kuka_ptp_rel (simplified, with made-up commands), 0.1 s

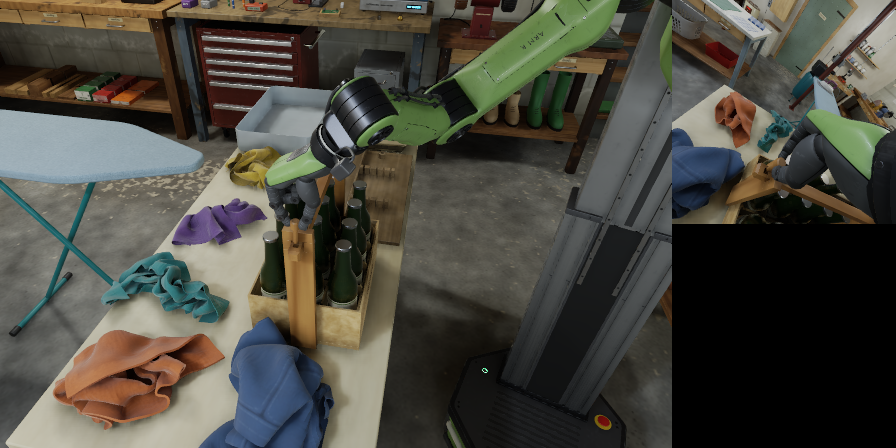R joints 28 39 86 -104 62, 510 -514 335, -5 -1 -100, 19 -98 0, 4, tips 17 32 124, 16 58 126, 6 45 63, -11 43 56. Torso joints 931. Base. Camera 976 -176 773, -69 -39 -61, -50 87 1

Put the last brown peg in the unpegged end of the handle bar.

GRIP(0.0)
SET_thumb({thumb_x -1.4, thumb_y -0.2, thumb_z 0.1})
